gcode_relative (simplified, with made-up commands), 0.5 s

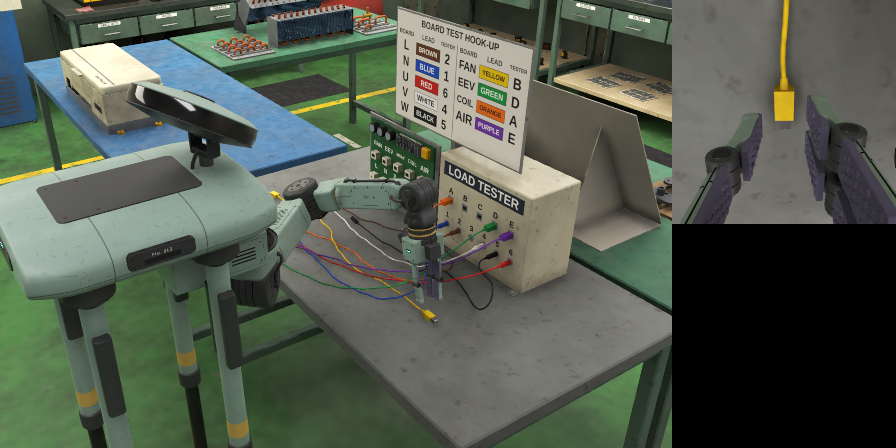R 612 -141 916, -1 -20 -98, 100 -3 0, 30. Base. Camera -327 -1225 1900, 47 74 -49, 84 -54 -2

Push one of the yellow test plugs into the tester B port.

G91 G1 X-0.5 Y0.7 Z-26.2 A0.0 B0.0 C-0.2 S26.2
